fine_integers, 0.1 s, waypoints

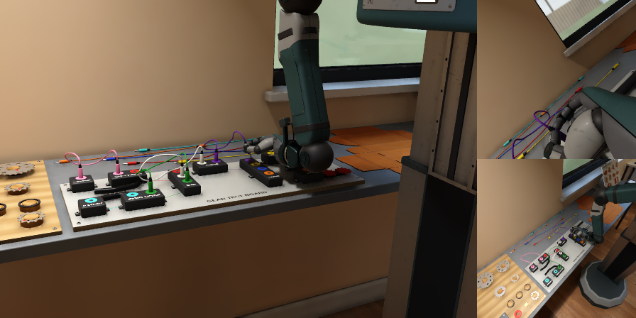R 205 -442 71, 77 -61 -20, -63 -78 -3, 0, tips 17 37 105, 19 54 108, 6 45 63. Base. Camera 660 678 426, -35 -89 -31, -93 36 2
20519,-44244,7110,20384,-7497,16770,0,1733,3674,10538,1913,5377,10769,628,4463,6305,0,0,0

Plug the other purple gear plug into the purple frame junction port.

20507,-44272,7122,20411,-7551,16688,0,2072,5327,9559,2247,3779,9575,629,4471,6304,3,0,-1
